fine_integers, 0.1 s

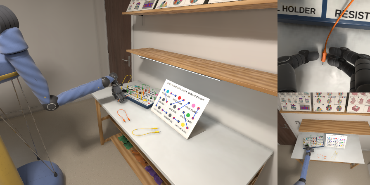R 622 -662 8, 20 -10 -97, -49 -87 -1, 21, tips 0 -23 159, 15 21 160, -15 21 160. Base. Camera -565 -1161 691, 88 23 -42, 26 -97 1
62224,-66178,757,29733,-7710,3450,2140,0,-2284,15873,1517,2136,16026,-1517,2076,15986,0,0,0

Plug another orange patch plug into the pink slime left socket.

62297,-66252,552,29617,-7778,3645,2161,0,-2213,15898,1517,2151,16019,-1517,2011,15929,-4,-1,-5
